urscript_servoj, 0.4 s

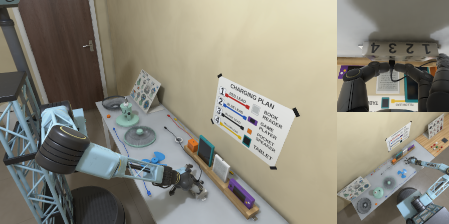R joints 87 70 50 112 -23 -8 -142, 671 -405 48, 77 9 -63, -9 100 3, 9, tips 0 -19 159, 30 115 165, 0 13 161, -30 95 176. Torso joints 500. Base. Camera 206 -1011 940, 36 78 -52, 91 -41 2
servoj([1.5197, 1.2223, 0.8777, 1.9593, -0.4095, -0.1385, -2.4736])
rq_move(240)
set_thumb([0.000, -0.019, 0.159])
set_index([0.030, 0.115, 0.165])
set_middle([0.000, 0.013, 0.161])
set_ring([-0.030, 0.095, 0.176])
set_torso([0.500])
set_base([0.000, 0.000, 0.0000])

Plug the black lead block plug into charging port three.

servoj([1.5173, 1.2226, 0.8769, 1.9575, -0.4077, -0.1367, -2.4724])
rq_move(161)
set_thumb([0.000, -0.047, 0.170])
set_index([0.030, 0.115, 0.164])
set_middle([0.000, 0.031, 0.169])
set_base([0.000, 0.000, 0.0001])
